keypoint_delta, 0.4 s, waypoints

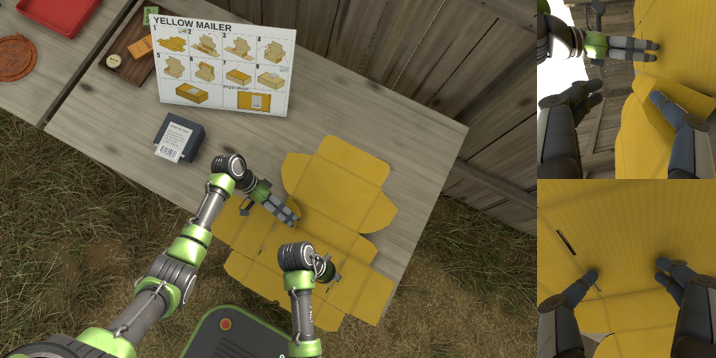R 157 1308 103, 11 97 20, -81 -3 59, 79, tips 0 -49 145, 12 48 146, -12 47 147. L 69 1234 222, 77 16 -62, 1 97 25, 65, tips 0 41 146, 12 -40 147, -12 -41 147. Base. Camera 2179, 0 96 27, 100 0 0

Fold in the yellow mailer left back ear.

R503504504489502492497504487t500503500i500499500m500500500 L510503497506514524507511504t500500500i500500500m500500500 B499500500
